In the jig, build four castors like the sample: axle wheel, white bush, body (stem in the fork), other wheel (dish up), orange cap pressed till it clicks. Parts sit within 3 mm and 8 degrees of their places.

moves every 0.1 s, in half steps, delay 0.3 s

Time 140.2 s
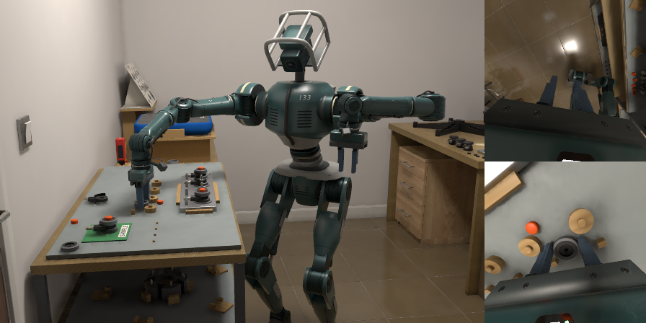C514 R409635665500600501484501401049e436563732 L582605640501600502413500549031e653557660

R566470569502490499500
R571478573502490499500e478470579
R571480573501490497500
R571480573501488497500
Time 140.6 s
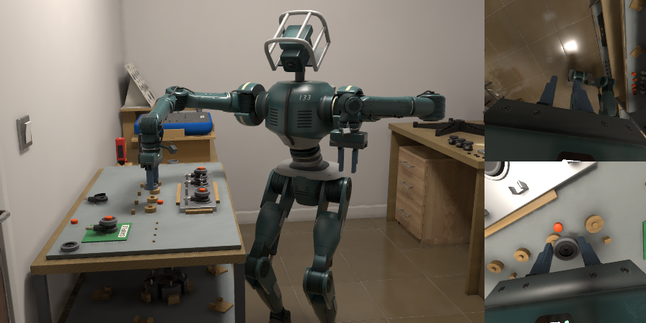C514 R420625676499600501490501401049e429555748 L582605640501600502413499549031e653557660

R570482575502488499500
R572484575502488499500
R571488573502488499500e495498559
R571496573499490498500e498500556
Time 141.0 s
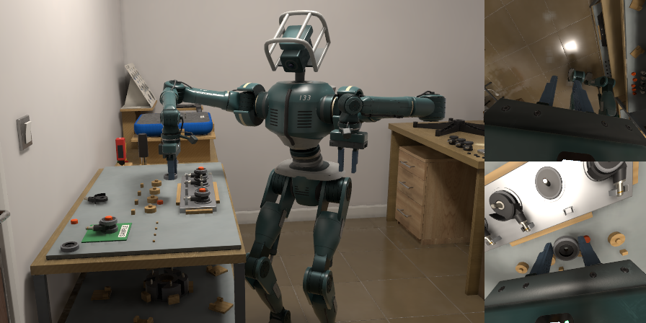C514 R436620692499600501498501400049e426551764 L582605640501600502413499549031e653557660

R569508572501490497500
R559524562502492499500
R545532546502494499500
R525522525
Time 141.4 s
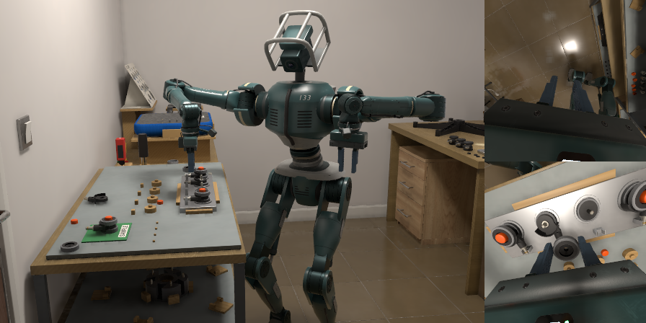C514 R451619707500600500507500400049e426552776 L582605640501600502413500549031e653557660

hold
hold
hold
R500504500
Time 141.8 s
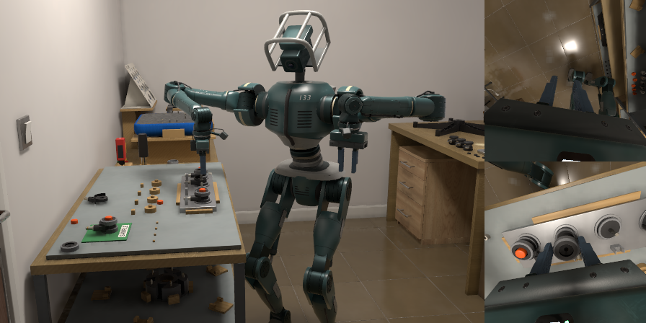C514 R458624714500600501509501400049e425554779 L582605640501600502413500549031e653557660

R502508499
R502512499
R500514500
R500522500
R502526499
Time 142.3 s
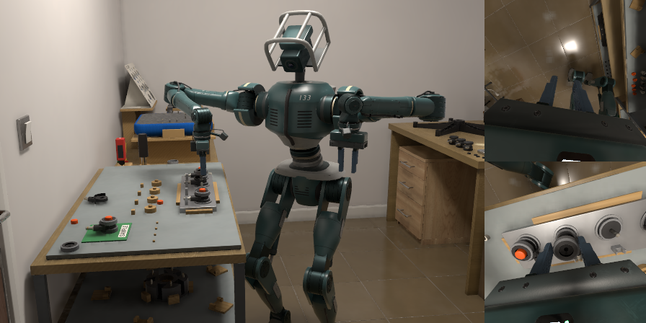C514 R458625713500600501509501400049e425554778 L582605640501600502413500549031e653557660

R500518500
hold
hold
hold
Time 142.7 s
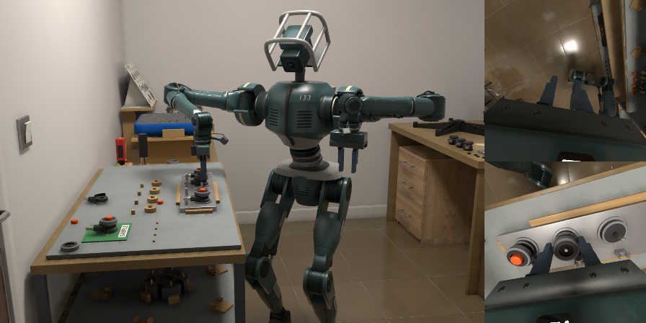C514 R458630714500600501509501400049e425556777 L582605640501600502413500549031e653557660

R500502500500500500516
hold
hold
hold
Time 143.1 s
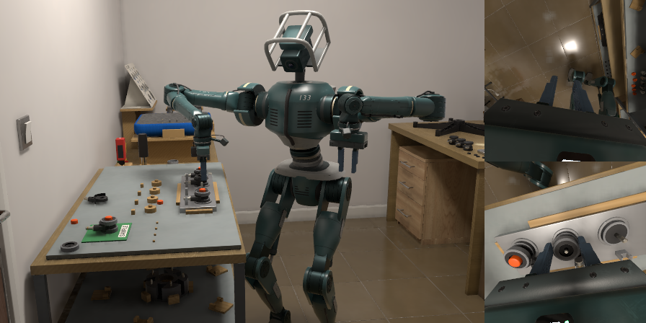C514 R458630714500600501509501400051e425556777 L582605640501600502413500549031e653557660

hold
hold
R499472498500500500473
R494446494e503476509
R476442474500510500500
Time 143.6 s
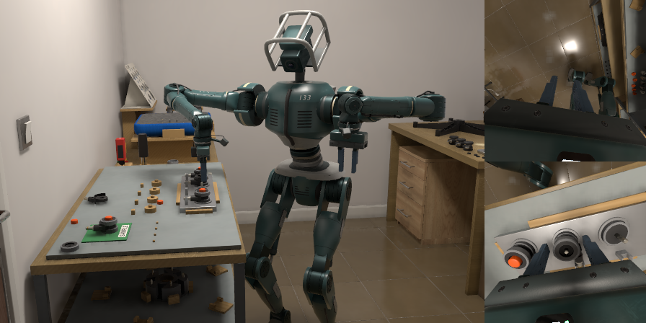C514 R458630714500600501509501400064e425556777 L582605640501600502413500549031e653557660

R455454450500520500500
R440472434500524500500
R436490429500526500500
R435504427500526500500
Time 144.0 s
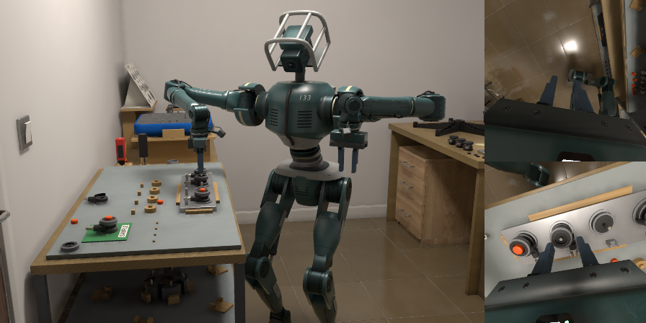C514 R453619708500600501502501400038e426551776 L582605640501600502413500549031e653557660

R433514428500528500500
R433520428499528503500e508498438
R436524429499528503500
R439534432499526503500
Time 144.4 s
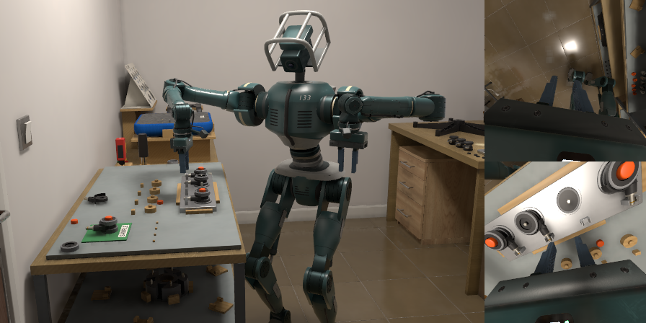C514 R438619692500600501481502402037e426551764 L582605640501600502413500549031e653557660

R443548439498524501500
R460558457498516501500
R477556476499508503500
R490536491499504503500
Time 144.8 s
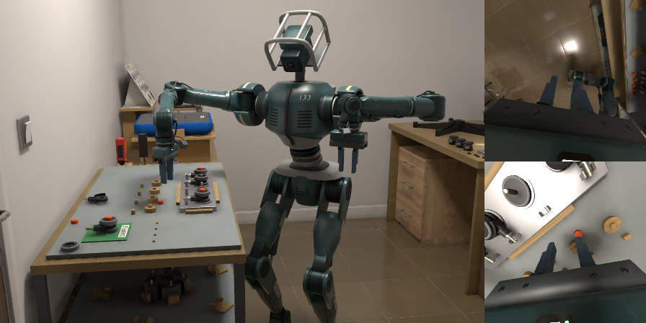C514 R424626678500600501462501407037e429554750 L582605640501600502413500549031e653557660

hold
R501502502500500500500
hold
R500502500
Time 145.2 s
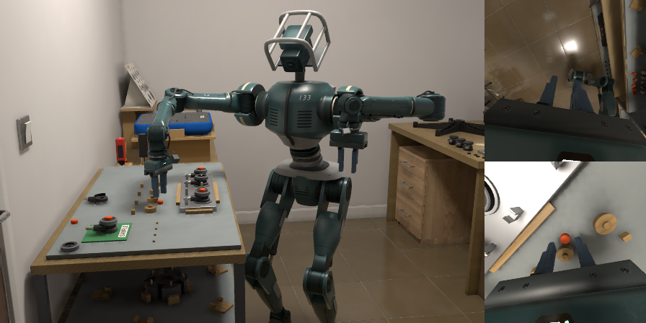C514 R421634675499600501458500409037e430558745 L582605640501600502413500549031e653557660

R500518500
R499532503
R499532503
R501522502
R500510500
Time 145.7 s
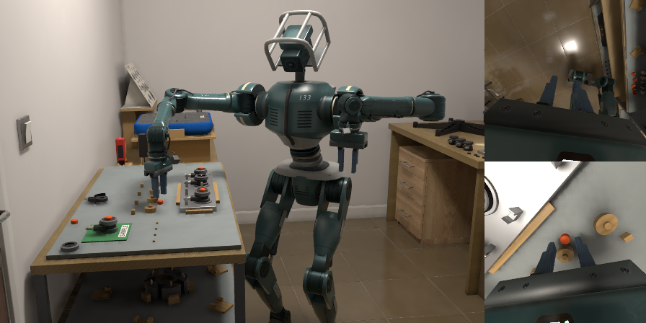C514 R421636675499600501459501409037e430559745 L582605640501600502413500549031e653557660

R500504500
hold
hold
R500500500500500500462
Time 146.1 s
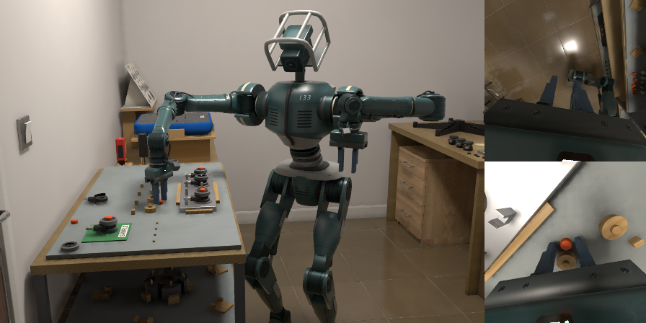C514 R421640675499600501459501409037e430561745 L582605640501600502413500549031e653557660

hold
hold
hold
hold
hold
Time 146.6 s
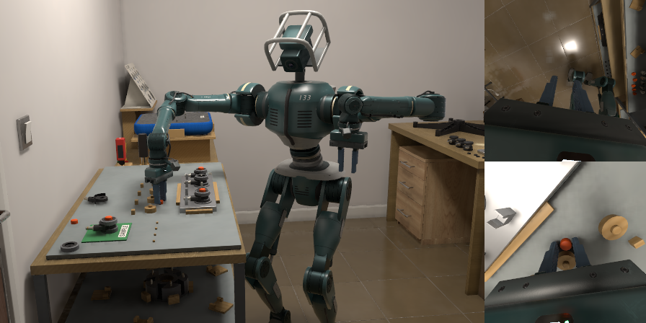C514 R421641675499600501459501409021e430561745 L582605640501600502413500549031e653557660

R500474500
R501448502e499470511
R513432514
R527430531
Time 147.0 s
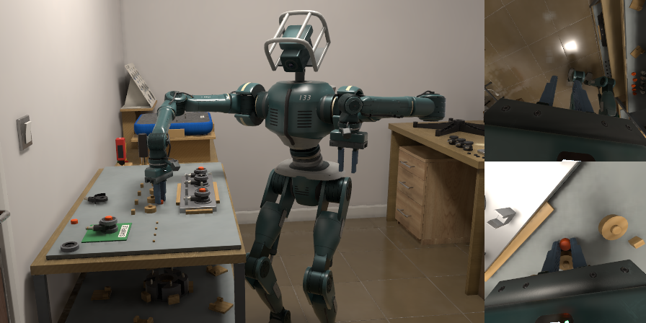C514 R421639675499600501459501409021e430560745 L582605640501600502413500549031e653557660

R541438547
R552454560
R559470567
R562480570
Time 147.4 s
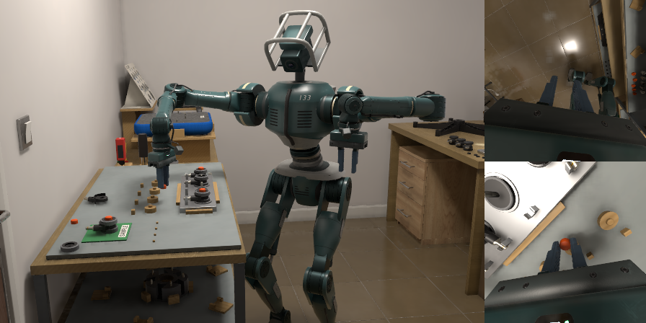C514 R427624681499600500459500409021e428552754 L582605640501600502413500549031e653557660

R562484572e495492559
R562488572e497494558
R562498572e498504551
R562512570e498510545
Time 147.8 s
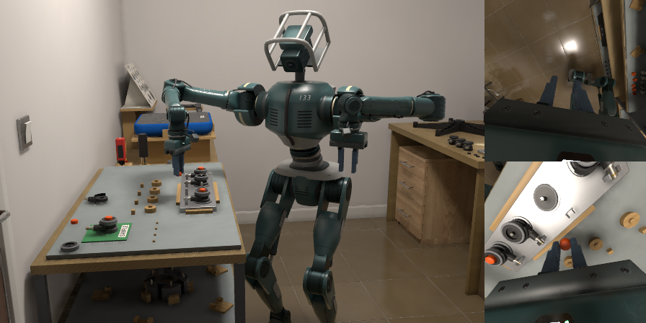C514 R440619696499600500459500409021e426550768 L582605640501600502413500549031e653557660

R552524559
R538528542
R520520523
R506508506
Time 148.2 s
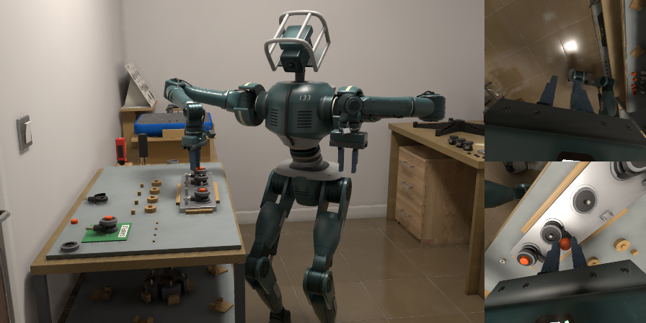C514 R453620710499600500459500409022e426551778 L582605640501600502413499549031e653557660

hold
R500500500
hold
R500504500
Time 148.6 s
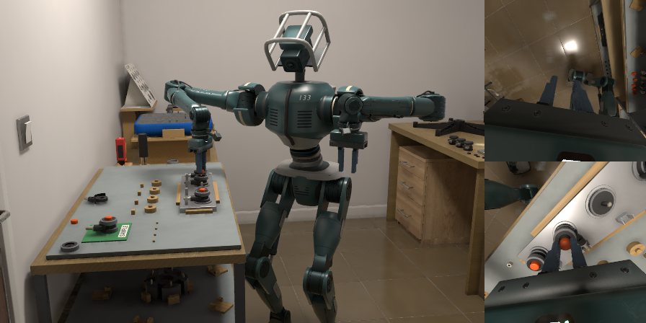C514 R456623713500600501459500409021e425553779 L582605640501600502413500549031e653557660

R500508500
R500512500
R500512500
R500512500
R500510500
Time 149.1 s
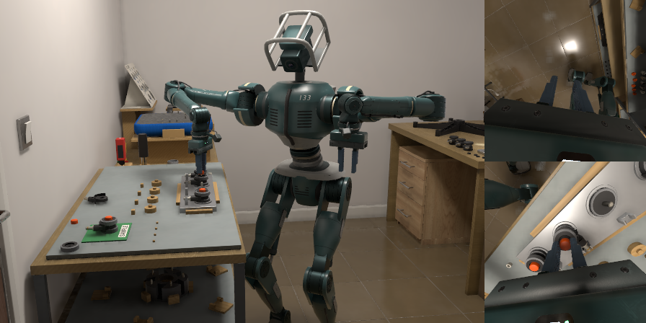C514 R456625713500600501459501409021e425553779 L582605640501600502413500549031e653557660

R500506500
hold
hold
R500500500500500500510
